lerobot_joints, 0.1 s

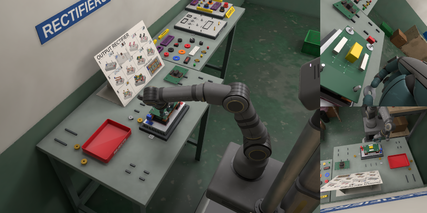R joints -18 21 -4 87 -30 92 124, 461 11 121, 0 0 -100, -25 -97 0, 8, tips 15 24 91, 16 52 92, 6 37 53. Torso joints 421. Base. Camera 65 777 1032, 35 -62 -71, -87 -49 0
{"j1.pos": -18.4, "j2.pos": 21.1, "j3.pos": -3.7, "j4.pos": 87.2, "j5.pos": -30.2, "j6.pos": 91.6, "j7.pos": 124.1, "grip.pos": 10, "thumb_x.pos": 15.0, "thumb_y.pos": 23.7, "thumb_z.pos": 90.9, "index_x.pos": 15.9, "index_y.pos": 51.8, "index_z.pos": 92.0, "middle_x.pos": 5.7, "middle_y.pos": 37.2, "middle_z.pos": 53.4, "t1.pos": 420.9, "forward.pos": 0.0, "left.pos": 0.0, "turn_left.pos": 0.0}

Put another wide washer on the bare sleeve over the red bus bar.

{"j1.pos": -17.3, "j2.pos": 23.2, "j3.pos": -4.2, "j4.pos": 85.0, "j5.pos": -30.4, "j6.pos": 90.9, "j7.pos": 122.7, "grip.pos": 0, "thumb_x.pos": 15.1, "thumb_y.pos": 28.8, "thumb_z.pos": 88.0, "index_x.pos": 16.3, "index_y.pos": 44.8, "index_z.pos": 88.6, "middle_x.pos": 5.7, "middle_y.pos": 36.8, "middle_z.pos": 53.7, "t1.pos": 420.9, "forward.pos": -0.2, "left.pos": 0.0, "turn_left.pos": 0.0}
